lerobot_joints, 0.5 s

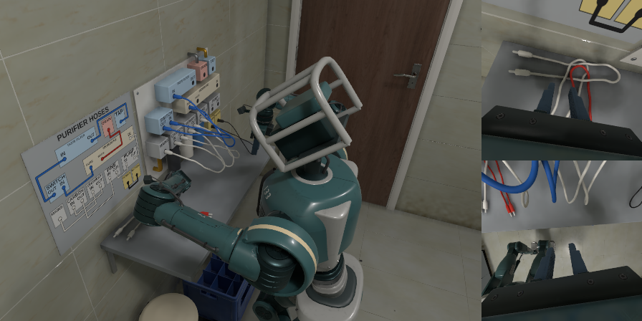R joints 125 92 -98 136 103 -102 37, 299 -343 1052, 16 2 -99, 15 -99 1, 28. L joints 100 -1 -120 80 64 -59 96, 575 -45 895, 61 0 -79, 0 -100 0, 28. Torso joints 375. Base. Camera -78 737 1763, 31 -77 -56, -92 -38 1
{"right_j1.pos": 124.5, "right_j2.pos": 92.1, "right_j3.pos": -98.0, "right_j4.pos": 135.7, "right_j5.pos": 102.5, "right_j6.pos": -101.8, "right_j7.pos": 36.6, "right_grip.pos": 25, "left_j1.pos": 99.9, "left_j2.pos": -0.6, "left_j3.pos": -120.3, "left_j4.pos": 80.3, "left_j5.pos": 63.6, "left_j6.pos": -58.7, "left_j7.pos": 95.7, "left_grip.pos": 25, "t1.pos": 375.4, "forward.pos": 0.0, "left.pos": 0.0, "turn_left.pos": 0.0}

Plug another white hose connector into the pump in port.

{"right_j1.pos": 124.5, "right_j2.pos": 92.1, "right_j3.pos": -98.0, "right_j4.pos": 135.7, "right_j5.pos": 102.5, "right_j6.pos": -101.7, "right_j7.pos": 36.6, "right_grip.pos": 25, "left_j1.pos": 95.0, "left_j2.pos": -1.7, "left_j3.pos": -122.4, "left_j4.pos": 77.5, "left_j5.pos": 59.2, "left_j6.pos": -56.8, "left_j7.pos": 98.1, "left_grip.pos": 25, "t1.pos": 375.5, "forward.pos": 0.0, "left.pos": 0.1, "turn_left.pos": 0.0}
